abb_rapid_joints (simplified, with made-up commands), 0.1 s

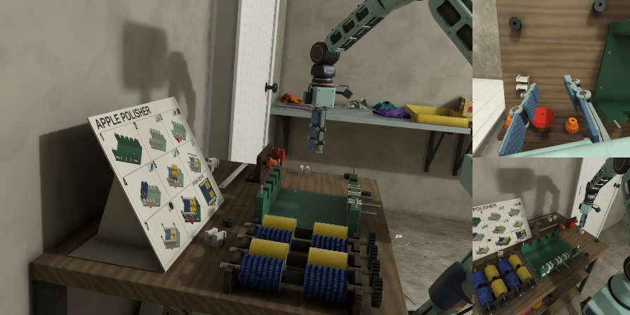R joints 20 37 -16 92 12 53 -59, 484 -276 120, -1 1 -100, -33 94 1, 50. Torso joints 366. Base. Camera 422 1154 400, 21 -95 -23, -97 -23 7
MoveAbsJ [20.2,37.1,-15.6,92.4,12.0,52.9,-59.5], v10, fine, tool0;
g_MoveTo 49.6;
Set_torso [366.2];
Set_base [0.0,0.0,0.0];

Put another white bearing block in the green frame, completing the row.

MoveAbsJ [23.3,45.9,-18.0,80.5,15.8,56.2,-49.9], v500, fine, tool0;
